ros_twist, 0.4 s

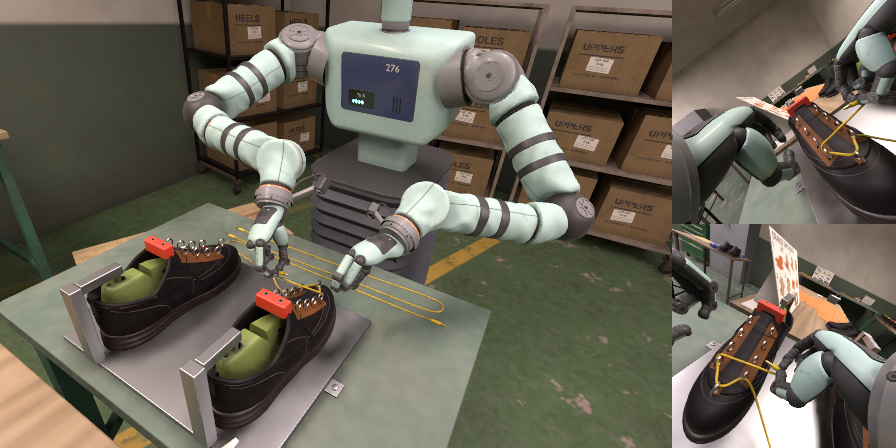R 541 51 102, 11 39 -92, 99 -3 11, 0, tips 15 32 90, 16 44 92, 6 38 53. L 533 165 116, 48 -26 -84, -86 3 -50, 6, tips 14 -26 91, 15 -53 91, 5 -36 62. Base. Camera 927 361 491, -76 -41 -50, -50 86 6

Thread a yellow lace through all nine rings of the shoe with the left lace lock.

right_twist: {linear: {x: 0.017, y: -0.133, z: -0.066}, angular: {x: 0.15, y: 0.00, z: -0.01}}
right_gripper: {position: 0.000}
right_thumb: {thumb_x: 0.000, thumb_y: 0.000, thumb_z: 0.000}
right_index: {index_x: 0.000, index_y: 0.000, index_z: 0.000}
right_middle: {middle_x: 0.000, middle_y: 0.000, middle_z: 0.000}
left_twist: {linear: {x: 0.020, y: -0.095, z: 0.008}, angular: {x: 0.13, y: -0.01, z: 0.06}}
left_gripper: {position: 0.006}
left_thumb: {thumb_x: 0.000, thumb_y: 0.000, thumb_z: 0.000}
left_index: {index_x: 0.000, index_y: 0.000, index_z: 0.000}
left_middle: {middle_x: 0.000, middle_y: 0.000, middle_z: 0.000}
cmd_vel: {linear: {x: 0.000, y: 0.000}, angular: {z: 0.000}}
